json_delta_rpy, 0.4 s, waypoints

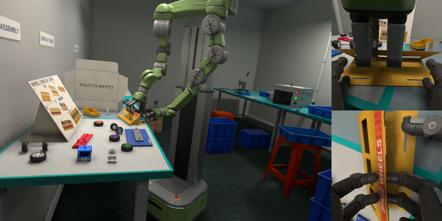R 389 -99 836, 33 -10 -94, -89 29 -35, 5, tips 18 -20 131, 18 1 131, -18 2 130, -18 -20 130. L 349 -97 826, 95 -30 -8, -30 -95 0, 126, tips 18 74 147, 18 -74 147, -18 -74 147, -18 74 147. Base. Camera 1220 815 1159, -76 -61 -22, -64 76 9

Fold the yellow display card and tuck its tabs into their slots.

{"right": {"position": {"x": 0.2, "y": -0.5, "z": -1.9}, "rotation": {"roll": 0.1, "pitch": 0.2, "yaw": -0.1}, "grip": 0.08, "thumb": {"thumb_x": 0.0, "thumb_y": -2.9, "thumb_z": 0.3}, "index": {"index_x": 0.0, "index_y": 3.2, "index_z": -0.4}, "middle": {"middle_x": 0.0, "middle_y": 3.0, "middle_z": -0.2}, "ring": {"ring_x": 0.0, "ring_y": -2.9, "ring_z": 0.0}}, "left": {"position": {"x": 0.6, "y": 2.0, "z": -4.8}, "rotation": {"roll": 0.1, "pitch": 0.4, "yaw": 0.1}, "middle": {"middle_x": 0.0, "middle_y": 3.7, "middle_z": 0.7}, "ring": {"ring_x": 0.0, "ring_y": -0.1, "ring_z": 0.5}}, "base": {"forward": -0.1, "left": 0.0, "turn_left": 0.0}}
